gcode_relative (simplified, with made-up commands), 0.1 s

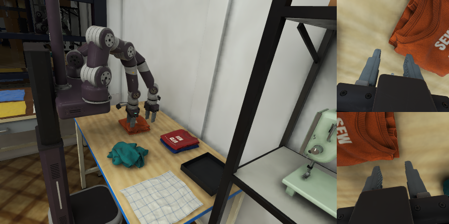R 313 -23 90, -1 14 -99, -1 -99 -14, 44. L 459 -23 94, -1 5 -100, -30 95 5, 44. Base. Camera -178 -1069 711, 55 73 -41, 82 -56 11

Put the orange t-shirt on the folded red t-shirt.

T1 G91 G1 X2.2 Y1.8 Z-3.0 A0.7 B0.2 C0.0 S44.2
T2 G91 G1 X-1.6 Y1.6 Z-2.9 A1.4 B0.3 C-2.9 S44.2
